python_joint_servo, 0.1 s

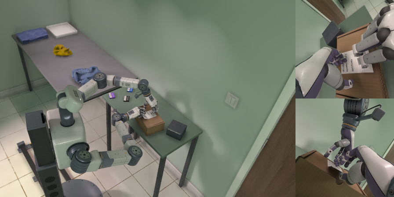R joints 68 -1 -89 93 -21 -89 85, 598 155 917, 79 5 -61, 61 7 79, 19, tips 14 28 125, 24 62 125, 6 62 125, -10 41 65, -22 40 58. L joints 95 36 -92 71 101 -66 -28, 668 187 908, 0 19 -98, -51 84 17, 55, tips 15 -10 124, 21 -79 125, 4 -83 125, -12 -84 122, -28 -86 109. Torso joints 574. Base. Camera -37 -1092 2242, 36 68 -64, 91 -40 9
right.servo_j([1.183, -0.024, -1.549, 1.620, -0.370, -1.550, 1.492])
right.gripper.move(0.019)
right.move_thumb(0.014, 0.028, 0.125)
right.move_index(0.024, 0.062, 0.125)
right.move_middle(0.006, 0.062, 0.125)
right.move_ring(-0.010, 0.041, 0.065)
right.move_little(-0.022, 0.040, 0.058)
left.servo_j([1.665, 0.633, -1.602, 1.235, 1.762, -1.150, -0.484])
left.gripper.move(0.055)
left.move_thumb(0.015, -0.010, 0.124)
left.move_index(0.021, -0.079, 0.125)
left.move_middle(0.004, -0.083, 0.125)
left.move_ring(-0.012, -0.084, 0.122)
left.move_little(-0.028, -0.086, 0.109)
torso.move(0.574)
base.move(0.000, 0.000, 0.000)

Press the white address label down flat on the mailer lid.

right.servo_j([1.185, -0.026, -1.546, 1.622, -0.364, -1.551, 1.488])
right.gripper.move(0.016)
right.move_thumb(0.014, 0.031, 0.124)
right.move_ring(-0.010, 0.040, 0.066)
right.move_little(-0.021, 0.040, 0.059)
left.servo_j([1.658, 0.622, -1.614, 1.221, 1.751, -1.150, -0.483])
left.gripper.move(0.064)
left.move_index(0.019, -0.095, 0.125)
left.move_little(-0.027, -0.086, 0.109)
